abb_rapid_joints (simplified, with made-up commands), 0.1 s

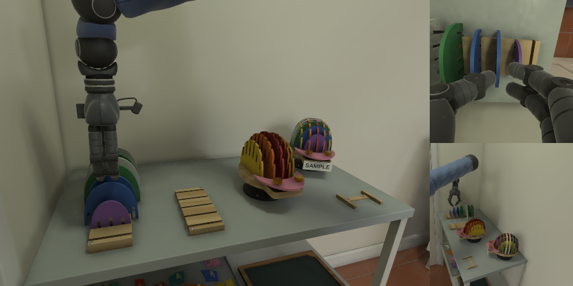R joints 106 -1 -118 77 -65 24 19, 813 172 952, -5 2 -100, -86 50 5, 14, tips 0 -19 176, 15 17 178, -15 18 178. Torso joints 716. Camera 266 432 1216, 62 -72 -32, -75 -66 5
MoveAbsJ [105.6,-1.1,-117.5,77.1,-65.3,24.0,19.4], v10, fine, tool0;
g_MoveTo 13.7;
Set_thumb [0.0,-18.7,176.1];
Set_index [15.2,17.5,178.2];
Set_middle [-15.2,17.6,177.8];
Set_torso [716.2];

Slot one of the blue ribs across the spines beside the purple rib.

MoveAbsJ [105.3,-0.9,-117.5,77.3,-64.9,23.1,19.5], v50, fine, tool0;
g_MoveTo 14.0;
Set_thumb [0.0,-18.8,176.1];
Set_index [15.2,17.9,178.2];
Set_middle [-15.2,17.7,177.7];
